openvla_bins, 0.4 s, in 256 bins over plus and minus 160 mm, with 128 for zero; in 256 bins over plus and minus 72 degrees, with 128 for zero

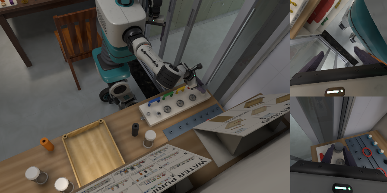R 367 -56 1296, 64 37 67, 5 85 -52, 38. L 37 -397 1352, -8 52 85, -99 -16 0, 128. Base. Camera 1164, 9 -52 -85

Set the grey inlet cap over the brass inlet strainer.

143 128 148 130 119 114 57 128 128 128 128 128 128 255 128 128 128
